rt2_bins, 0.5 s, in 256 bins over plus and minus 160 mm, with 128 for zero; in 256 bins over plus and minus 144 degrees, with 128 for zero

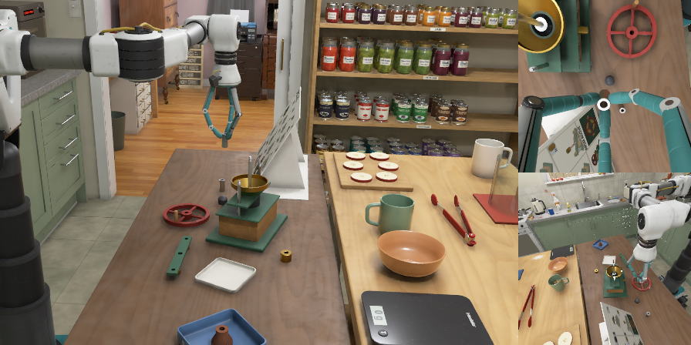R 595 91 228, 0 0 -100, -59 80 0, 12, tips 0 -13 198, 11 6 198, -10 6 198. Base. Camera 564 -1395 700, 8 93 -37, 100 -8 3

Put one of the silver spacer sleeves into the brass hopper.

0 185 80 125 128 128 128 255 128 128 128 128 128 128 128 128 128 128 128 128
